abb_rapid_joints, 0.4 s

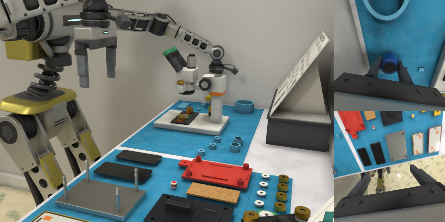R joints 95 68 -77 114 -81 105 -132, 380 -300 1037, 0 0 -100, 0 -100 0, 110. L joints 82 57 -112 50 106 -65 -26, 480 525 792, 0 0 -100, -27 -96 0, 42. Torso joints 398. Base. Camera 829 -1021 1211, -34 89 -30, 93 36 1
T_ROB_R: MoveAbsJ [94.8,68.0,-76.9,114.1,-80.9,105.2,-132.5], vmax, fine, tool0;
T_ROB_R: g_MoveTo 110.0;
T_ROB_L: MoveAbsJ [81.5,57.1,-112.1,50.0,106.3,-65.0,-25.5], vmax, fine, tool0;
T_ROB_L: g_MoveTo 42.2;
Set_torso [397.9];
Set_base [0.0,0.0,0.0];

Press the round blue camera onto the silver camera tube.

T_ROB_R: MoveAbsJ [93.8,67.8,-75.2,113.9,-81.0,106.1,-132.4], vmax, fine, tool0;
T_ROB_L: MoveAbsJ [98.6,64.6,-116.2,78.3,97.6,-72.8,-16.3], vmax, fine, tool0;
T_ROB_L: g_MoveTo 35.2;
Set_torso [395.5];
